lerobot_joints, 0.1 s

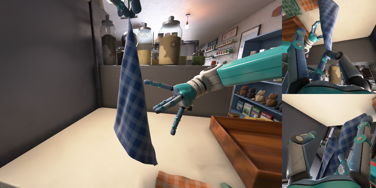R joints 84 20 -94 45 -11 66 11, 511 55 183, -33 82 -47, -93 -20 31, 80, tips 0 -47 123, 90 0 114, 0 46 123, -96 0 109. L joints 162 48 -138 110 -38 45 173, 433 123 438, 41 -13 -90, -44 84 -31, 0, tips 0 -1 122, 75 0 122, 0 -8 126, -83 0 119. Torso joints 528. Base. Head 14 14. Camera 167 23 322, 94 24 -25, 25 -97 0
{"right_j1.pos": 84.0, "right_j2.pos": 19.9, "right_j3.pos": -94.1, "right_j4.pos": 45.2, "right_j5.pos": -11.1, "right_j6.pos": 65.8, "right_j7.pos": 10.8, "right_grip.pos": 63, "right_thumb_x.pos": 0.0, "right_thumb_y.pos": -46.7, "right_thumb_z.pos": 123.2, "right_index_x.pos": 89.9, "right_index_y.pos": 0.0, "right_index_z.pos": 113.9, "right_middle_x.pos": 0.0, "right_middle_y.pos": 46.2, "right_middle_z.pos": 123.4, "right_ring_x.pos": -95.9, "right_ring_y.pos": 0.0, "right_ring_z.pos": 108.8, "left_j1.pos": 161.9, "left_j2.pos": 47.7, "left_j3.pos": -137.8, "left_j4.pos": 109.8, "left_j5.pos": -38.2, "left_j6.pos": 44.8, "left_j7.pos": 172.6, "left_grip.pos": 0, "left_thumb_x.pos": 0.0, "left_thumb_y.pos": -0.6, "left_thumb_z.pos": 122.1, "left_index_x.pos": 75.2, "left_index_y.pos": 0.0, "left_index_z.pos": 122.1, "left_middle_x.pos": 0.0, "left_middle_y.pos": -7.9, "left_middle_z.pos": 126.3, "left_ring_x.pos": -83.0, "left_ring_y.pos": 0.0, "left_ring_z.pos": 118.8, "t1.pos": 527.5, "forward.pos": 0.0, "left.pos": 0.0, "turn_left.pos": 0.0, "pan.pos": 14.2, "tilt.pos": 14.3}

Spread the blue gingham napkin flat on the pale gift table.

{"right_j1.pos": 84.0, "right_j2.pos": 19.9, "right_j3.pos": -94.1, "right_j4.pos": 45.2, "right_j5.pos": -11.1, "right_j6.pos": 65.8, "right_j7.pos": 10.8, "right_grip.pos": 64, "right_thumb_x.pos": 0.0, "right_thumb_y.pos": -46.6, "right_thumb_z.pos": 123.1, "right_index_x.pos": 93.3, "right_index_y.pos": 0.0, "right_index_z.pos": 110.7, "right_middle_x.pos": 0.0, "right_middle_y.pos": 47.2, "right_middle_z.pos": 123.0, "right_ring_x.pos": -95.6, "right_ring_y.pos": 0.0, "right_ring_z.pos": 109.2, "left_j1.pos": 162.0, "left_j2.pos": 47.7, "left_j3.pos": -137.8, "left_j4.pos": 109.8, "left_j5.pos": -38.3, "left_j6.pos": 44.8, "left_j7.pos": 172.7, "left_grip.pos": 0, "left_thumb_x.pos": 0.0, "left_thumb_y.pos": -13.8, "left_thumb_z.pos": 113.5, "left_index_x.pos": 75.8, "left_index_y.pos": 0.0, "left_index_z.pos": 121.8, "left_middle_x.pos": 0.0, "left_middle_y.pos": 18.6, "left_middle_z.pos": 108.7, "left_ring_x.pos": -84.6, "left_ring_y.pos": 0.0, "left_ring_z.pos": 117.4, "t1.pos": 527.5, "forward.pos": -0.2, "left.pos": 0.0, "turn_left.pos": 0.0, "pan.pos": 14.2, "tilt.pos": 14.3}
